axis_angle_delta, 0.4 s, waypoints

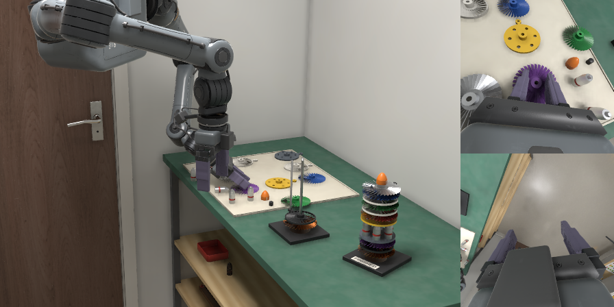R 464 -266 309, 0 0 -100, 0 -100 0, 94. L 290 389 32, 71 29 -64, 38 -93 0, 34. Base. Camera 1068 -1631 893, -36 87 -33, 92 38 0

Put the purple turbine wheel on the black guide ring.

right position: 0.0 0.0 0.0
left position: 0.0 0.0 -0.2; rotation: 0.00 0.32 0.95 0.6; gripper: 0.0
base: 0.0 0.0 0.0
